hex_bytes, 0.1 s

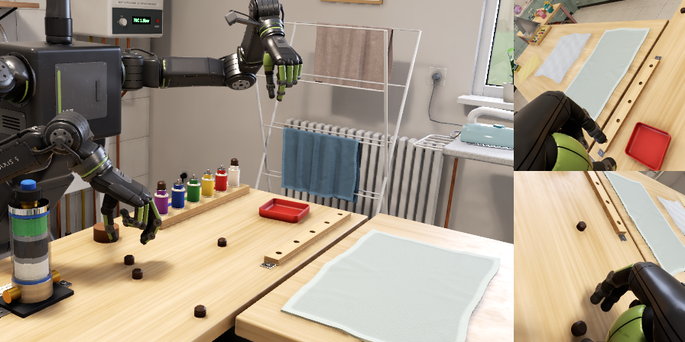R -212 420 1031, 0 100 1, 99 0 17, 40, tips 15 19 125, 24 74 125, 6 74 125, -10 40 66, -22 39 60. L 58 194 1417, 0 100 0, -50 0 87, 8, tips 15 -30 125, 16 -64 126, 6 -43 74, -10 -40 66, -21 -39 59. Base. Camera 476, 2 26 96, 100 -6 0

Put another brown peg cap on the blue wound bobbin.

7FA7FD80F8097EE7F8964800800800800800800800800800800800800800800800800800800800800800E95800800800800800800800800800800800800800800800800800800
